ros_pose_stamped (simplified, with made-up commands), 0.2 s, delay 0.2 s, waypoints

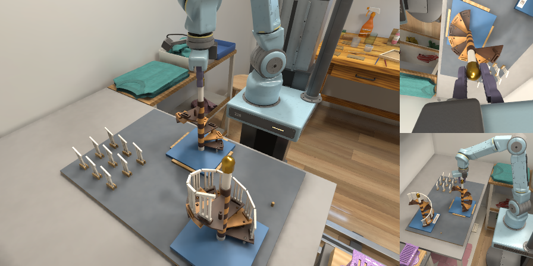R 463 -48 286, 0 0 -100, 87 50 0, 22. Base. Camera 939 285 566, -63 -45 -64, -57 82 -1
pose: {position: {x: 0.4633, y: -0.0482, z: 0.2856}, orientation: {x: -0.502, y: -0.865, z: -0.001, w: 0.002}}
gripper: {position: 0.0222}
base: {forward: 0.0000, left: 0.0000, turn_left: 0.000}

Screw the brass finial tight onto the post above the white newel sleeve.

pose: {position: {x: 0.4622, y: -0.0404, z: 0.2855}, orientation: {x: -0.779, y: -0.627, z: 0.001, w: -0.001}}
gripper: {position: 0.0004}
